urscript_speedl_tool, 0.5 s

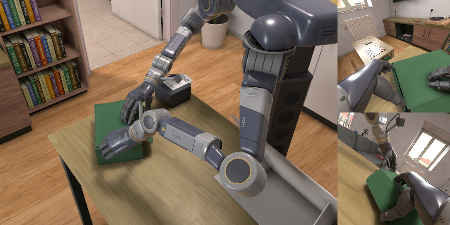R -121 822 920, -17 87 -45, -56 -47 -68, 96, tips 19 -12 122, 21 106 124, 5 107 125, -12 107 122, -27 102 104. L -175 811 779, -10 89 45, 97 -2 24, 94, tips 17 8 124, 22 -100 125, 4 -100 125, -12 -101 122, -27 -99 105. Base. Camera 903, -1 65 76, 100 1 0

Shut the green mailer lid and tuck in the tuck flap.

speedl(in_tool([0.020, 0.061, -0.106, 0.40, 0.14, 0.34]), a=5) # right
rq_move(0) # right
set_thumb([0.005, -0.001, -0.001]) # right
set_index([0.000, 0.000, 0.000]) # right
set_middle([0.000, 0.000, 0.000]) # right
set_ring([0.000, 0.000, 0.000]) # right
set_little([0.000, 0.000, 0.000]) # right
speedl(in_tool([0.012, -0.026, -0.064, -0.01, -0.05, 0.19]), a=5) # left
rq_move(11) # left
set_thumb([0.000, 0.002, -0.001]) # left
set_index([0.000, -0.003, -0.001]) # left
set_middle([0.000, 0.000, 0.000]) # left
set_ring([0.000, 0.000, 0.000]) # left
set_little([0.000, 0.000, 0.000]) # left
set_base([0.000, 0.000, 0.000])
